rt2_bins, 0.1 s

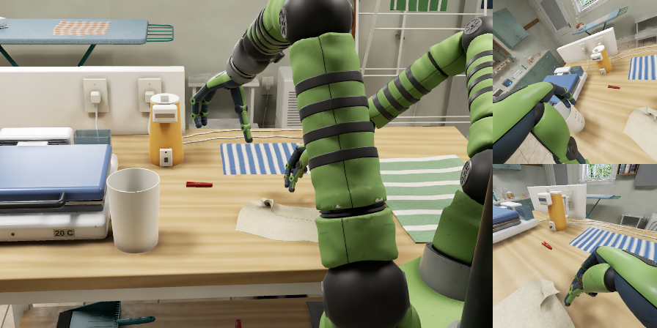R 640 -407 59, 17 50 -85, 91 -40 -5, 0, tips 16 29 146, 16 54 143, 6 34 82. L 626 -115 315, 0 0 -100, -100 0 0, 118, tips 15 27 141, 23 -110 144, 6 -110 144. Camera -303 963 923, 56 -70 -44, -77 -64 3

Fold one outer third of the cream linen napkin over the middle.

0 131 131 127 131 130 128 223 128 127 128 128 129 128 128 128 128 128 128 128 128 128 128 0 128 128 128 128 128 128 128 128 128
